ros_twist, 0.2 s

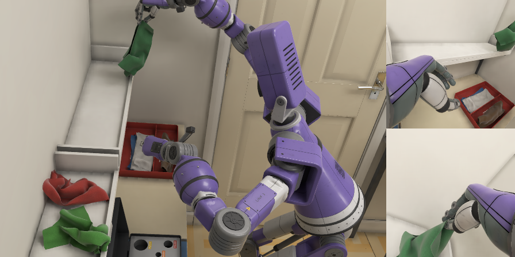R 679 -301 597, 44 0 -90, 90 0 44, 0, tips 15 38 125, 25 47 125, 6 50 127, -10 43 56. L 497 89 332, 3 -71 -70, -99 4 -9, 30, tips 15 -24 124, 24 -69 126, 6 -70 126, -10 -40 66. Base. Camera 242 1267 1305, 10 -80 -59, -98 -19 9

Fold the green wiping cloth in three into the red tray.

right_twist: {linear: {x: -0.092, y: 0.030, z: 0.105}, angular: {x: 0.00, y: -0.03, z: 0.00}}
right_gripper: {position: 0.000}
right_thumb: {thumb_x: 0.000, thumb_y: 0.000, thumb_z: 0.000}
right_index: {index_x: 0.000, index_y: 0.000, index_z: 0.000}
right_middle: {middle_x: 0.000, middle_y: 0.000, middle_z: 0.000}
right_ring: {ring_x: 0.000, ring_y: 0.000, ring_z: 0.000}
left_twist: {linear: {x: 0.000, y: 0.000, z: 0.000}, angular: {x: 0.00, y: 0.00, z: 0.00}}
left_gripper: {position: 0.030}
left_thumb: {thumb_x: 0.000, thumb_y: 0.000, thumb_z: 0.000}
left_index: {index_x: 0.000, index_y: 0.000, index_z: 0.000}
left_middle: {middle_x: 0.000, middle_y: 0.000, middle_z: 0.000}
left_ring: {ring_x: 0.000, ring_y: 0.000, ring_z: 0.000}
cmd_vel: {linear: {x: 0.000, y: 0.000}, angular: {z: 0.00}}
